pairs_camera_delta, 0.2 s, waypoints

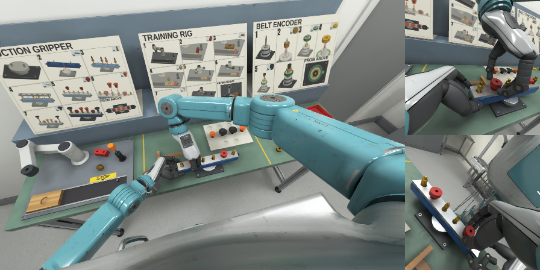R -37 96 585, 0 59 81, 42 74 -53, 30, tips 15 24 125, 21 69 125, 4 70 126. L -86 130 608, 76 20 62, 25 78 -57, 17, tips 15 -25 124, 14 -69 125, 6 -45 63. Base. Head -14 54. Camera 616, 0 -58 -81

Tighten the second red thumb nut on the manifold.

R: position x=+0 y=+0 z=+0 rotation rx=+0.3 ry=+0.2 rz=-0.3 grip=-11 thumb thumb_x=+0 thumb_y=+6 thumb_z=+0 index index_x=+0 index_y=-5 index_z=+0 middle middle_x=+0 middle_y=-6 middle_z=+0 | L: position x=+0 y=+0 z=-1 rotation rx=-0.2 ry=+0.1 rz=+0.1 grip=-15 thumb thumb_x=+4 thumb_y=-35 thumb_z=-14 index index_x=+7 index_y=+36 index_z=-16 middle middle_x=+0 middle_y=+0 middle_z=+0 | base forward=-1 left=+0 turn_left=+0.0 | head pan=-0.5 tilt=-0.3
